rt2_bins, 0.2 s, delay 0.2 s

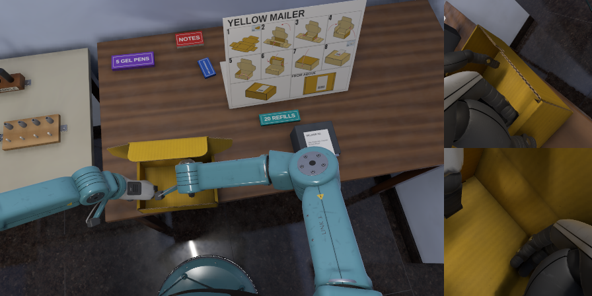R 428 -34 810, -34 -1 -94, 94 1 -34, 42, tips 15 19 124, 21 77 126, 4 74 125. L 425 109 829, 19 16 -97, 8 98 18, 3, tips 16 -36 124, 17 -54 123, 5 -54 122. Base. Camera 206 -83 1736, 33 -7 -94, -17 -99 1

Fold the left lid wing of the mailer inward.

0 128 128 128 128 128 128 146 128 128 128 128 128 128 128 128 128 128 128 128 128 128 128 254 128 128 128 128 128 128 128 128 128 151 97 128
